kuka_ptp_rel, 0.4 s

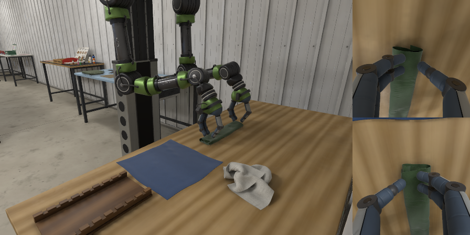R joints -19 -1 105 -13 -67 -160, 498 -100 905, -2 0 -100, -100 0 2, 18, tips 0 -18 146, 12 18 147, -12 17 147. L joints -14 -3 107 -12 -67 -161, 498 138 905, -2 0 -100, 100 7 -2, 20, tips 0 19 146, 12 -18 147, -12 -18 147. Torso joints 718. Base. Camera 980 -808 1279, -65 68 -34, 73 69 -1

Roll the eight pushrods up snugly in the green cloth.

R: PTP_REL {A1 -0.96, A2 -2.81, A3 2.20, A4 -0.64, A5 0.35, A6 1.12}
R: GRIP(15.6)
R: SET_thumb({thumb_x 0.0, thumb_y -0.5, thumb_z 0.8})
R: SET_index({index_x 0.0, index_y -1.1, index_z 0.8})
R: SET_middle({middle_x 0.0, middle_y -0.1, middle_z 0.8})
L: PTP_REL {A1 -0.75, A2 -2.53, A3 1.82, A4 -0.39, A5 -0.01, A6 0.66}
L: GRIP(13.9)
L: SET_thumb({thumb_x 0.0, thumb_y -2.2, thumb_z -0.9})
L: SET_index({index_x 0.0, index_y 1.9, index_z -0.4})
L: SET_middle({middle_x 0.0, middle_y 1.9, middle_z -0.4})
